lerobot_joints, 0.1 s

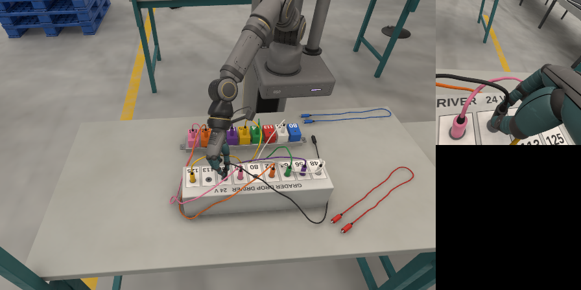R joints 30 46 -8 76 47 25 -23, 596 -290 137, 24 28 -93, 76 -65 0, 3, tips 12 29 104, 14 50 106, 5 38 53. Torso joints 582. Base. Camera 1086 -338 748, -69 4 -72, 7 100 -1
{"j1.pos": 30.1, "j2.pos": 46.0, "j3.pos": -7.5, "j4.pos": 75.9, "j5.pos": 47.1, "j6.pos": 24.8, "j7.pos": -23.2, "grip.pos": 3, "thumb_x.pos": 12.4, "thumb_y.pos": 28.7, "thumb_z.pos": 104.5, "index_x.pos": 13.9, "index_y.pos": 50.2, "index_z.pos": 105.6, "middle_x.pos": 5.4, "middle_y.pos": 37.7, "middle_z.pos": 52.7, "t1.pos": 582.3, "forward.pos": 0.0, "left.pos": 0.0, "turn_left.pos": 0.0}

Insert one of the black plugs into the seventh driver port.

{"j1.pos": 30.5, "j2.pos": 46.4, "j3.pos": -7.0, "j4.pos": 76.0, "j5.pos": 47.4, "j6.pos": 24.3, "j7.pos": -23.9, "grip.pos": 0, "thumb_x.pos": 13.4, "thumb_y.pos": 38.2, "thumb_z.pos": 101.5, "index_x.pos": 15.0, "index_y.pos": 41.1, "index_z.pos": 102.5, "middle_x.pos": 5.4, "middle_y.pos": 37.2, "middle_z.pos": 53.4, "t1.pos": 582.3, "forward.pos": 0.0, "left.pos": 0.1, "turn_left.pos": 0.0}
